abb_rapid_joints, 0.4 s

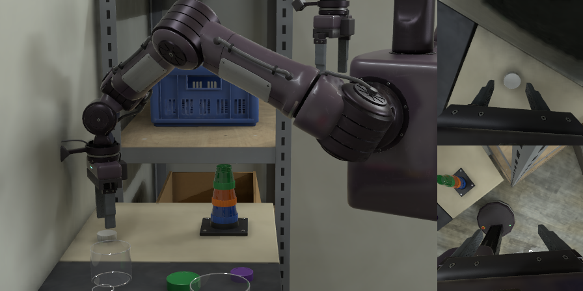R joints 12 146 36 124 -81 71 144, 301 -224 323, 0 0 -100, 0 -100 0, 110. L joints 120 15 -145 72 -53 41 -160, 607 200 50, 0 0 -100, 81 -59 0, 62. Torso joints 618. Base. Camera -328 1260 504, 52 -83 -21, -85 -53 -1
T_ROB_R: MoveAbsJ [11.7,146.4,35.7,123.5,-80.8,71.0,144.0], vmax, fine, tool0;
T_ROB_R: g_MoveTo 110.0;
T_ROB_L: MoveAbsJ [120.4,15.4,-144.7,72.3,-53.5,40.8,-160.0], vmax, fine, tool0;
T_ROB_L: g_MoveTo 62.2;
Set_torso [618.1];
Set_base [0.0,0.0,0.0];

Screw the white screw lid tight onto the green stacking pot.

T_ROB_L: MoveAbsJ [118.5,14.7,-144.7,71.2,-52.6,40.1,-159.6], vmax, fine, tool0;
Set_base [0.1,0.0,0.0];
